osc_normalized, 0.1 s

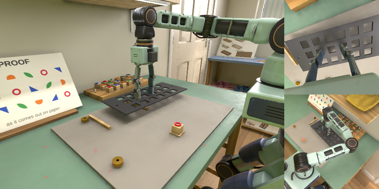R 449 196 70, 0 0 -100, -5 -100 0, 63. Base. Camera 27 672 301, 63 -69 -36, -74 -67 0

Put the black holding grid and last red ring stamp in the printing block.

[-0.105, 0.047, -0.003, 0.003, 0.002, 0.027, 0.25, 0.000, 0.000, 0.000]
